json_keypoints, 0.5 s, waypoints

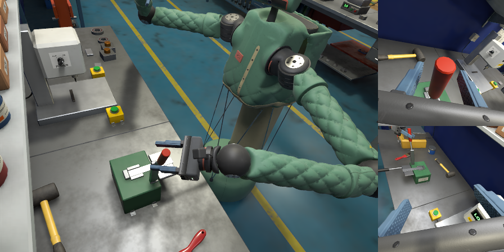R 668 -189 529, 53 70 -47, 83 -34 44, 110. L 834 441 313, 75 -62 -24, -55 -78 31, 60. Camera 1016 829 851, -41 -59 -69, -87 48 11
{"right": {"points": [604.4, -273.2, 585.5, 614.3, -167.2, 500.2, 722.6, -211.3, 557.0]}, "left": {"points": [743.9, 515.5, 341.7, 811.8, 409.9, 325.9, 855.6, 472.4, 300.8]}}

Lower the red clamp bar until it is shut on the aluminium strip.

{"right": {"points": [605.5, -272.9, 584.7, 615.4, -166.7, 499.5, 723.7, -210.9, 556.2]}, "left": {"points": [744.4, 516.0, 340.5, 828.9, 434.0, 315.1, 839.7, 449.6, 308.8]}}
